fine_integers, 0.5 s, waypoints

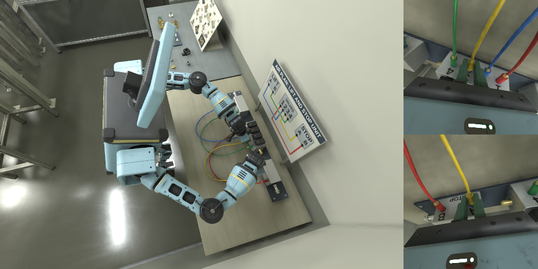R 629 -298 61, 34 1 -94, -6 100 -1, 14. L 615 -123 60, 40 -16 -90, -6 98 -20, 14. Base. Camera 247 -503 1084, 10 42 -90, 98 -21 1
62939,-29841,6133,-826,27911,35,1374,61518,-12252,5973,-1319,27255,-2589,1375,0,0,0

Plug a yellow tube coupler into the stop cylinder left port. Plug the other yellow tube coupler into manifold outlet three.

64469,-29863,6145,-775,27830,15,0,63073,-12137,5989,-1317,27148,-2672,0,-19,0,-3
